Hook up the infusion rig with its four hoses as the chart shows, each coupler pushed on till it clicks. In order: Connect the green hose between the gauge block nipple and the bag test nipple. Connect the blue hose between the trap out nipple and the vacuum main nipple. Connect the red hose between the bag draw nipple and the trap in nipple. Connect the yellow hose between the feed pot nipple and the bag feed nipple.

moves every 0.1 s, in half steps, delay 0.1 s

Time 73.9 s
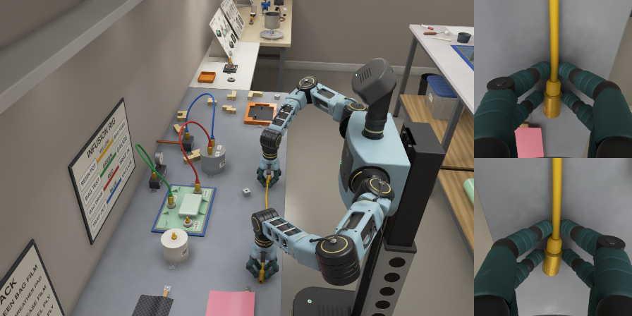C535 R540772584500600502401500511004t518493632i519514632m481517631r481483630e584692641 L526772466499600498599501489005t518512632i519491633m481482631r481518631e565690407

Rt500540464i500448443m500448449r500551451 Lt500462471i500549449m500550458r500451458
R502476499 L503478500t500459466i500551440m500551450r500449450
R502434496t500539465e508472504 L503436503i500550441
R501394494e512458505 L502394506
R502372493i500449444e515450506 L504372507
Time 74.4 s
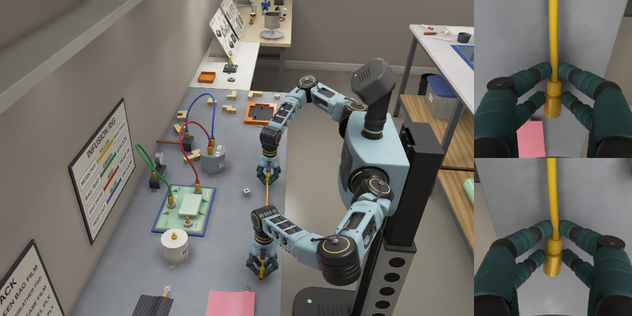C535 R539767584500600502401500511002t518494631i519512631m481516630r481485630e584691641 L526767467499600498599500489002t518511631i519492632m481485630r481516630e566690407

R503390495 L505390506m500549451
R503432497 L504432505
R502470499
hold
hold
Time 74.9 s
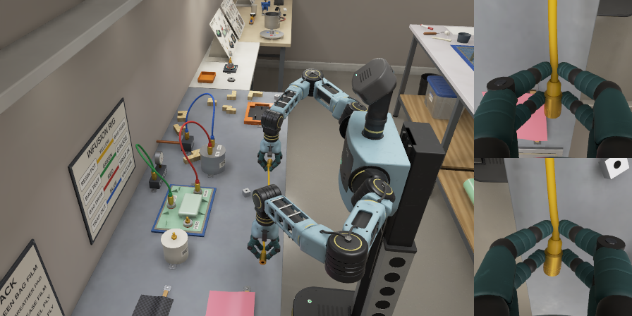C535 R540750583500600502401500511002t518494631i519512631m481516630r481485630e586684642 L526750468499600498599500489002t518511631i519492632m481485630r481516630e569685405

L503498500
hold
hold
hold
R496498498491502502500 L496498501506494501500
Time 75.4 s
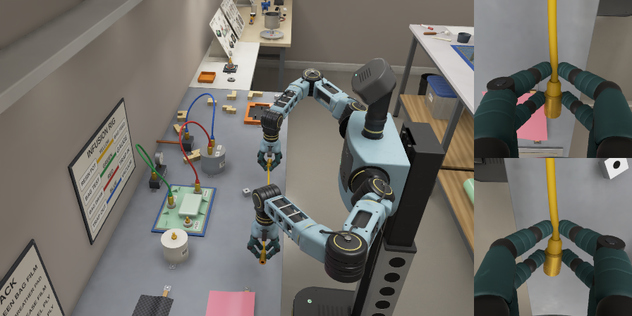C535 R540750583500600502401500511002t518494631i519512631m481516630r481485630e586684642 L527750468499600498599500489002t518511631i519492632m481485630r481516630e568685405

R491496492481502505500 L490498500511486501500
R483492486469502507500 L486498501520476502500
R476488481462502510500 L481498502524470504500
R471488477458504511500 L478496505528466506500
R467488475456504513500 L471492506529464507500
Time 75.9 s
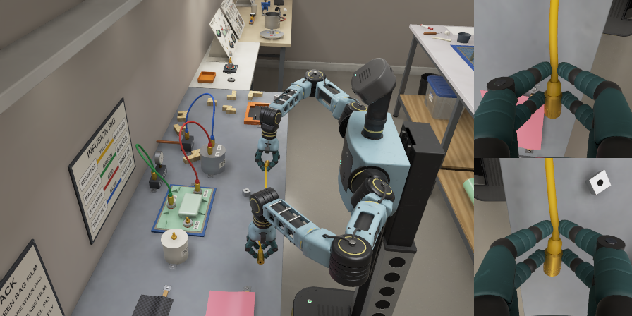C535 R536749580496599485401498513002t518494631i519512631m481516630r481485630e590686644 L523750468498600509600502503002t518511631i519492632m481485630r481516630e571687404

R463488474456504513500 L469490507530464509500
R459488472456504513500 L468488508529464510500
R455488470457504514500 L468486511527466511500
R453490468457506514500 L463484512527466514500
R449490467459506513500 L460482515527466514500
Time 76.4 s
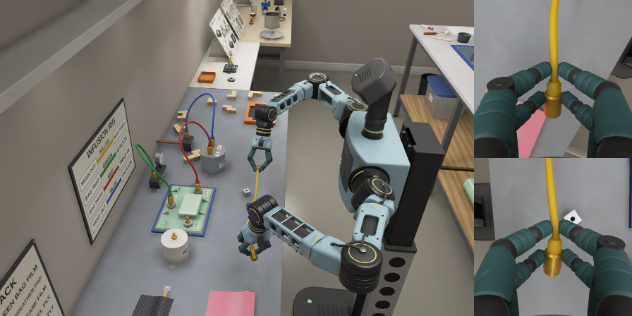C535 R527746574487588455402494517002t518494631i519512631m481516630r481485630e594690646 L516748471487595527596505529002t518511631i519492632m481485630r481516630e577689401

R444490463459506513500 L457478517527466517500
R440490459460508515500 L453476518525466518500
R435490455461508516500e467518485 L450474521525466521500
R431492451461510516500e462518482 L445470522526466522500
R424492448461512516500e454528476 L442466524525468524500
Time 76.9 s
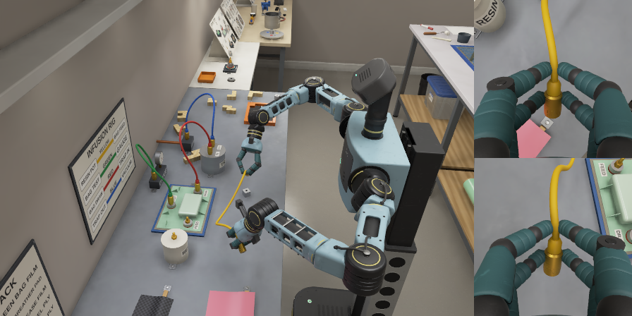C535 R514744565476570433403490524002t518494631i519512631m481516630r481485630e591694645 L505743475467586539584508553002t518511631i519492632m481485630r481516630e579690400

R419494442461514516500e450538471 L435464528526470525500
R412496437464518516500 L429462530526472528500
R407496431464522516500 L422460531527474530500
R402498428467526517500 L417458532528478531500
R404502424468528518500 L414460531528484531500
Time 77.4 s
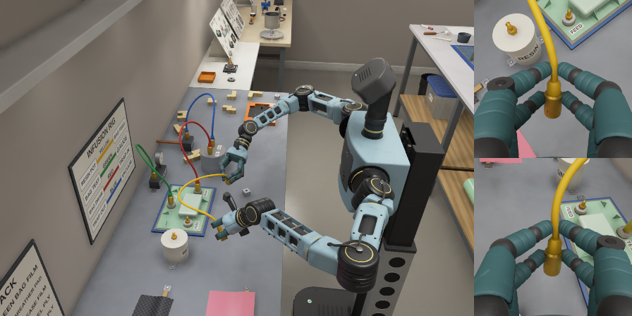C535 R495742552461547421408488538002t518494631i519512631m481516630r481485630e580701639 L490735480444570544569510572002t518511631i519492632m481485630r481516630e575689402

R405504422470532517500 L413464530529488533500e460496520
R412508424473536517500 L417472524531494531500e458498524
R420510428474538516500 L421480521532500533500
R430512433477540516500 L427488516534506532500
R440512436480540516500 L434496510534510532500
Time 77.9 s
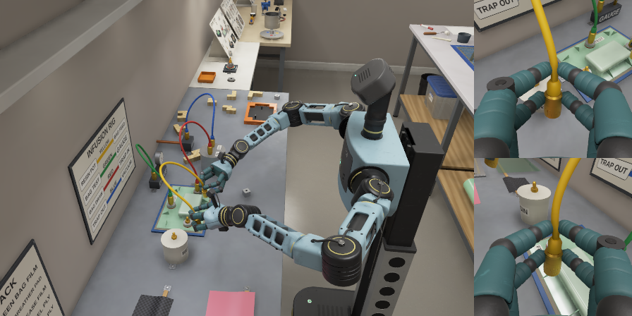C535 R475744537439526425421488560002t518494631i519512631m481516630r481485630e569712626 L471729486428545553562508578002t518511631i519492632m481485630r481516630e567689406

R449514441483540517500e463532424 L440504505534514529500
R460516445484540515500e469536422 L446512500534516526500
R467516450484540515500 L451520497535518523500e466554531
R476516455486538514500 L458524493536518522500
R484514464489532515500r500549452 L467522494531516519500
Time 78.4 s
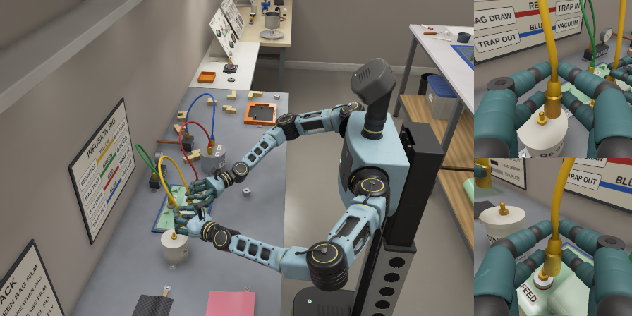C535 R463747526418510444443489582002t518494631i519512631m481516631r481485630e562720611 L458730487429516568569501572002t518511631i519492632m481485630r481516630e561699410

R491510474492526512500 L476516493524512514500
R499506483 L487510497515506509500
hold
hold
hold
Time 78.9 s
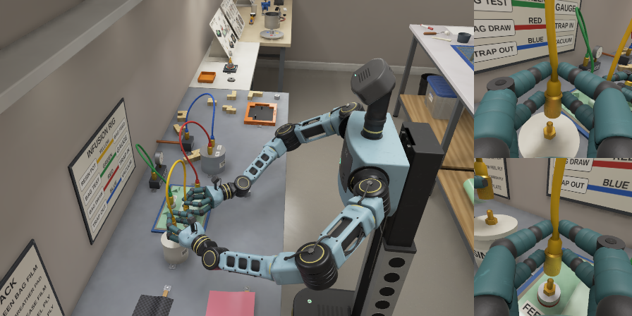C535 R461749522410502456456490589002t518494631i519512631m481516630r481485630e561726600 L454733486433500574574497567002t518511631i519492632m481485630r481516630e556705415

hold
hold
hold
R503496503 L504496502
hold
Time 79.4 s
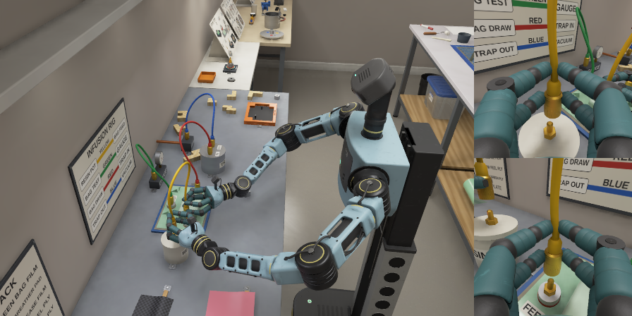C535 R461749522410502456456490589002t518494631i519512631m481516630r481485630e561726600 L453733486433500574574497567002t518511631i519492632m481485630r481516630e556705416

hold
R504496502
hold
hold
hold
hold
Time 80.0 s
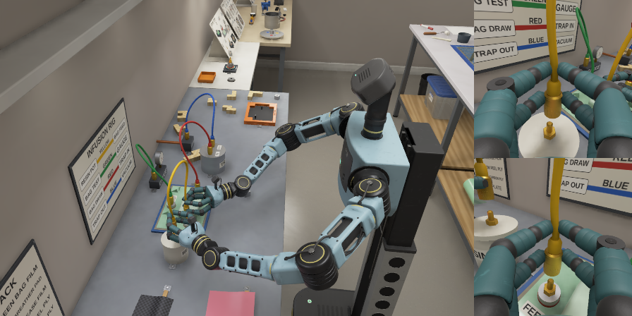C535 R461748522410502456456490589002t518494631i519512631m481516630r481485630e561726600 L454733486433500574574497567002t518511631i519492632m481485630r481516630e556705415

R503506503498500501500 L503506500
R503514503 L502514499501500502500
R503522503 L502520499
R504524502 L500522500
R504524502 L501524502
R504524502 L503524503
